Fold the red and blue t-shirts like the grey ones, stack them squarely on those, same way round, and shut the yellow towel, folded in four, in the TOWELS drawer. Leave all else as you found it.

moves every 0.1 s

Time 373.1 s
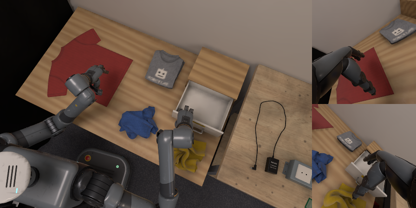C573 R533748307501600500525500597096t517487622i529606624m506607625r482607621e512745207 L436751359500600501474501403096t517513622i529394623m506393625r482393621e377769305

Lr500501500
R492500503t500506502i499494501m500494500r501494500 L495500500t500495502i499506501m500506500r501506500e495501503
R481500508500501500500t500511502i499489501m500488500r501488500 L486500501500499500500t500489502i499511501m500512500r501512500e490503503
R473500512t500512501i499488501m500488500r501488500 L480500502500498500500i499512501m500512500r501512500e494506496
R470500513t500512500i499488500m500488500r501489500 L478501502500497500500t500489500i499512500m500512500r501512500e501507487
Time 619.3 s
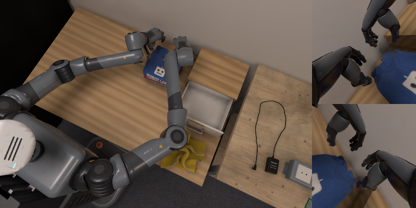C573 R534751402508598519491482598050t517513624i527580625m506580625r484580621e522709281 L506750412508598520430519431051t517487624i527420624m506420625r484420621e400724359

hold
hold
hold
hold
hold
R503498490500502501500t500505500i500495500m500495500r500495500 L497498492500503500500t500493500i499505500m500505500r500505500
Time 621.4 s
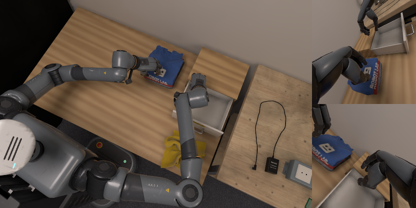C573 R551748349503599511525489596032t517523623i526571625m506571624r485571621e531697231 L500749367511599508403512479030t517476624i526430625m506430624r485429621e386734359

R515505452497509501500 L505508455500516502500
R514506452497509501500 L506509455499516502500
R513507453497509501500 L508510456499516501500
R513508455497509501500 L509511458500516501500
R512509458498509501500 L511512460500515502500
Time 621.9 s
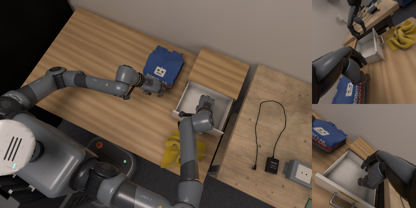C573 R559752323503600506541494591032t517523623i526571625m506571624r485571621e524679215 L504755342509599505401509509030t517477624i526430625m506430624r485429621e391736356

R510509461498509501500 L512512462500515502500
R509509465497508501500 L513512465500514501500
R507511468497507502500 L513513468500512500500e515492497
R506513471498507502500 L514514471500511500500e516487500
R506515474498506501500 L515515473500510500500e517492495
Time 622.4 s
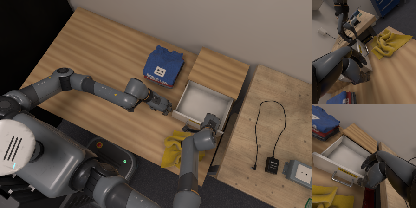C573 R564758303501600502555498584032t517523623i526571625m506571624r485571621e518666211 L511762323508600504406506534030t517477624i526430625m506430624r485430621e400732353

R505517476498506501500 L515515474500509500500e517498489
R505518477498506502500 L515515475500508500500e517499487
R504517480498505502500 L515516478500508499500
R503517483498505501500 L515515480500507499500
R502517485498505501500 L514514481501507500500
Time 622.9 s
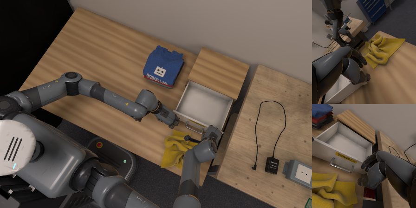C573 R566766292498600498562502578032t517523623i526571625m506571624r485571621e517666210 L519770311508600503412506547030t517477624i526430625m506430624r485430621e410731346

R502517485499504501500 L514514482501507500500e517491489
R502516486499504501500 L514514483500506499500e517486492
R502514488499504501500 L513513486500505499500e516486492
R501508493499502500500 L508507492500503500500e510492494
L502502498e503498498
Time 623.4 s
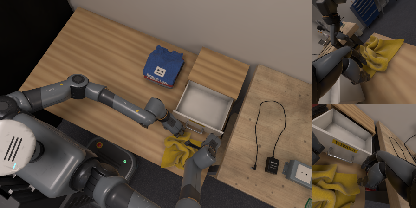C573 R567775285496600496568505573032t517523623i526571625m506571624r485571621e518668209 L527777302508600503418505557030t517477624i526430625m506430624r485430621e419726341

hold
hold
hold
R500501500
R500503500 L502502500
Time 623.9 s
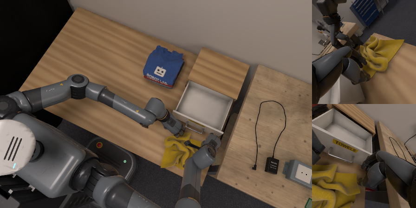C573 R567775285497600496568505573032t517523623i526571625m506571624r485571621e518668209 L527777302508600503418505557030t517477624i526430625m506430624r485430621e419726341

R501507501 L504505500e504496498
R501511501 L507509500500500499500e506493497
R502514501 L509511501499500499500e508491496
R502516502 L509513501499501499500e508491494
R502518501 L508515502499500499500e508493493
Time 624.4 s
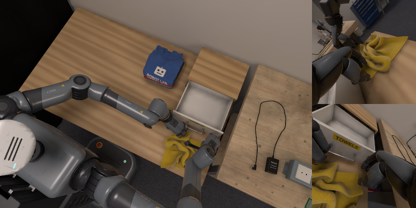C573 R568781286496600496568505573032t517523623i526571625m506571624r485571621e520674210 L531783303509600502419507558030t517477624i526430625m506430624r485430621e422722339

R501519501 L507516502499500498500e509495492
R501520502 L506517503e508495491
R500519502 L505516502e508496490
R500517501 L504514501e507496490
R501514501 L502512501e506497491
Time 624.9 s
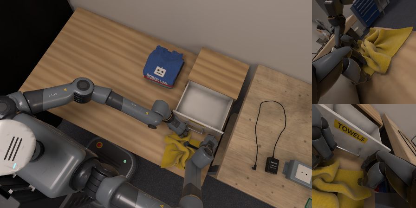C573 R568792286496600496568506573032t517523623i526571625m506571624r485571621e523683211 L534791303511599501419508558030t517477624i526430625m506430624r485430621e427719333

R501512501 L501511501e504499492
R499508501 L501508501e502500494
R500504500
Li500499500
L500505501
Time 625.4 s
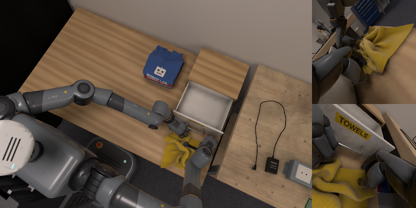C573 R569795287497600496568505573032t517523623i526570624m506571624r485571621e524687211 L535794304512599500419510558030t517477624i526431624m506430624r485430621e428719331

Li500499500
Rt500504500i500496500m500495500r500495500 Lt500494500i500503500m500505500r501506500
hold
Ri500496500m500495500r500495500 Lm500505500r501506499
Rt500504500i500495500m500495500r500495500 L499505502t500495500i500504500m500505500r501506499
Rm500495500r500495500 Lt500496500m500505500r501506500
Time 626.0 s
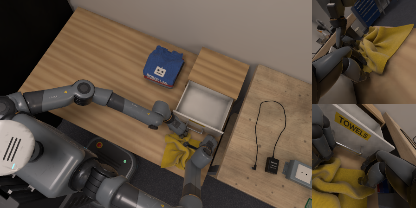C573 R569795287497600496568505573024t517526623i525567625m506565625r486565621e524687211 L535794303512599500419510558020t517470624i525432624m506436624r486437621e428719331

Rt500504500i500495500m500495500r500494500 L498505503t500496500i500499500m500505500
Rt500504500i500495500m500495500r500494500 L498504502t500495500m500505500r500505500
Rt500504500i499495500m500495500r501494500 Lt500495500m500505500r501506500
Rt500504500i499494500m500495500r501494500 Lt500495500i500499500m500505500
Rt500505500i499494500m500495500r501494500 Lt500495500m500505500r501506500
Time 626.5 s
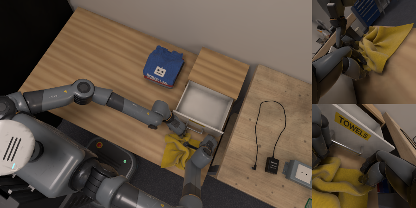C573 R569795287497600496568505573012t517530624i525560625m506557625r487556621e524686211 L534794304512599500419510558010t517464624i526430624m506444625r487445621e427719332

Rt500505500i499494500m500495500r501494500 L499504502501500502500t500495500m500505500r501506500
Rt500506500i499493500m500495500r501494500 Lt500495500i500499501m500505500r501506499
Rt500506500i499493500m500495500r500495499 L499504501t500494500i500499501m500506500
Rt500507500i499492499m500494500 Lt500493499
Rt501504499i500496499m500499500 Lt501487496i500506499m500505498r499494500
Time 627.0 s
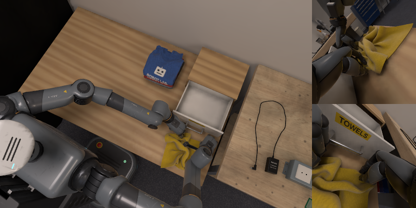C573 R568795287497600496568505573001t516534625i524552625m506551626r487548621e524686211 L534794304511599501419509558002t517458624i526429625m506450626r487452621e428719332

R501503500t502516495i499490496m500495497 Lt502477490i499513497m500508495r500495500
Rt503527489i499484493m500492495 Lt504472486i499518495m500510494
Rt504533486i498480491m500490495
Rm500490495 Lt502479489
R501501500 L499503502
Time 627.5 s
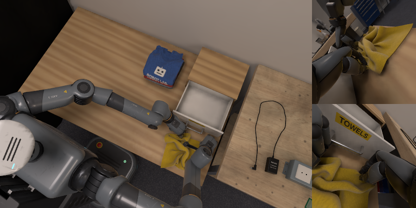C573 R568795287497600496568505573000t516535624i524550625m506550625r487548621e524686211 L534794304511599501419509558000t518448621i525433624m506452624r487447621e428719332

R500497499 L496498502
R499492498t505533486 L493493503
R498486499 L490488503500500500500
R497482499 L488483503t502484491i499512497m500507496
R497479498 L486480503499498500500t502483491
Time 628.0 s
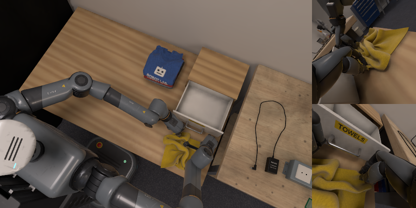C573 R568790286497600496568505573000t516535624i524550625m506550625r487548621e523681210 L530789305511599501419508557000t518448621i525433624m506452624r487447621e424716340

R496479498 L486480503499497501500t502482490i499513496m500508496e488485523
R496479499 L486480503499497501500t502483490e489485521
R496479499 L487480503499497501500t502483491m500507496e489488518
R496481499 L487482504498497501500e489490516
R496483500 L488484504499497501500t502486491m500504496
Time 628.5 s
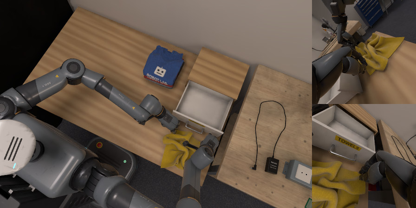C573 R566779285497600496568505573000t516535624i524550625m506550625r487548621e519670209 L524779306510599500416509553000t518445620i525436623m506453624r487447621e418709352

R496486500 L490487503499498501500i499511497
R497489500 L493490502m500504497
L497495501500499500500t500495496i500506499m500502499
L499499500500499500500t499502500i500501500m500500501
Lt498510503i500496501m500498501
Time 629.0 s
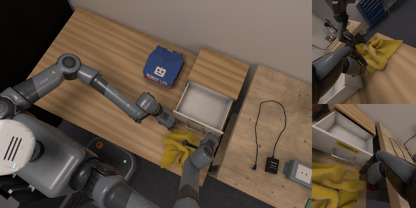C573 R565773285497600496568505573000t516535624i524550625m506550625r487548621e517666209 L520773308510600499414509550000t519445619i525436624m506452623r487447621e415707355

R500500500
L500500500m500497501
hold
L501500501501498501500t498511503i500499500m500492502r500496501
L502501502501496501500t498521503i500498500m500487502r499492500
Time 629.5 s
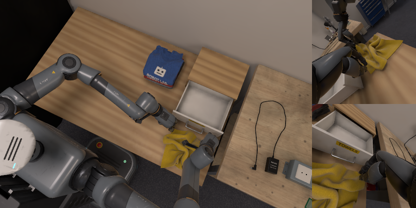C573 R565774285497600496568505573000t516535624i524550625m506550625r487548621e517666209 L520774308509600499413508549000t519451621i525432625m506452623r487446621e415707355

L503503502501494501500t499521502i500497500m500476504r499488500
L504505502502493502500t499520501m500484501r499491499
L504508502502492503500t499511500i500499500m500491499r499491500
L504511502502491503500r499493500
L505514502503490502500
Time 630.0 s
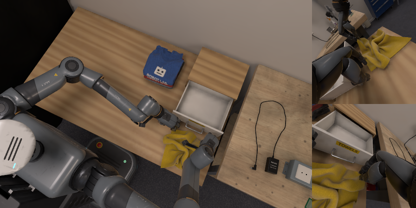C573 R565774285497600496568505573000t516535624i524550625m506550625r487548621e517666209 L522777309504600503407503536030t517477623i526430625m506430625r485432621e417709352

L506516502503490502500
L506517502502491502500t500500501
L506518501502493502500
L505519500
L504520500
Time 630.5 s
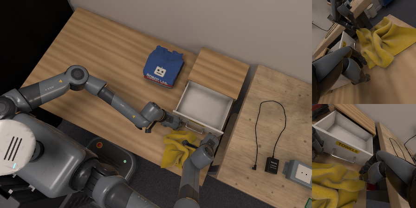C573 R565774285497600496568505573000t516535624i524550625m506550625r487548621e517666209 L525787310500600507403498523030t516477624i526430625m506430624r485429621e421715345

L504520500
L503518500e504506491
R499500500 L497510503
R498499500 L491503505
R496499501 L486502508
